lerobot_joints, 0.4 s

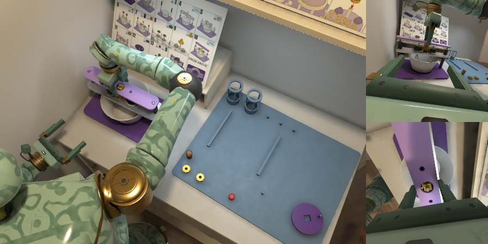R joints 91 48 -90 94 -127 105 -30, 505 -267 1008, 0 -1 -100, 68 -73 0, 55. L joints -3 3 -26 111 88 -42 117, 391 -64 979, 48 -88 4, -88 -48 -1, 110. Torso joints 374. Base. Camera -190 -333 2025, 43 -9 -90, -29 -96 -4
{"right_j1.pos": 90.8, "right_j2.pos": 47.5, "right_j3.pos": -90.4, "right_j4.pos": 93.5, "right_j5.pos": -126.6, "right_j6.pos": 105.1, "right_j7.pos": -30.2, "right_grip.pos": 50, "left_j1.pos": -3.3, "left_j2.pos": 3.1, "left_j3.pos": -26.2, "left_j4.pos": 110.7, "left_j5.pos": 87.8, "left_j6.pos": -41.9, "left_j7.pos": 116.8, "left_grip.pos": 100, "t1.pos": 374.0, "forward.pos": 0.0, "left.pos": 0.0, "turn_left.pos": 0.0}

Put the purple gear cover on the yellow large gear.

{"right_j1.pos": 88.9, "right_j2.pos": 47.3, "right_j3.pos": -90.4, "right_j4.pos": 93.1, "right_j5.pos": -127.1, "right_j6.pos": 103.1, "right_j7.pos": -29.4, "right_grip.pos": 40, "left_j1.pos": -3.3, "left_j2.pos": 3.1, "left_j3.pos": -26.2, "left_j4.pos": 110.7, "left_j5.pos": 87.9, "left_j6.pos": -41.9, "left_j7.pos": 116.7, "left_grip.pos": 100, "t1.pos": 374.1, "forward.pos": 0.1, "left.pos": 0.2, "turn_left.pos": 0.0}
